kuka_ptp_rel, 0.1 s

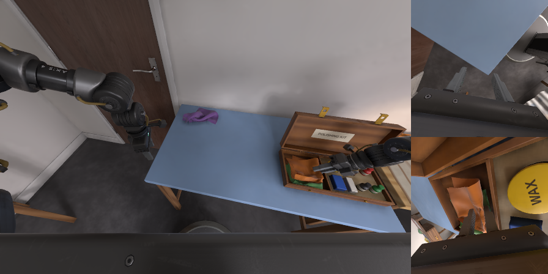R joints 86 78 -121 82 -43 35 111, 406 -536 40, 11 54 -83, -17 -82 -55, 21. L joints 110 32 -123 123 -62 3 96, 443 234 152, 0 0 -100, -99 -17 0, 57. Torso joints 739. Base. Head 0 52. Camera 126 0 648, 62 0 -78, 0 -100 0

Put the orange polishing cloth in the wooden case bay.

R: PTP_REL {A1 0.17, A2 0.06, A3 0.03, A4 -0.02, A5 -0.26, A6 0.04, A7 -0.10}
R: GRIP(24.4)
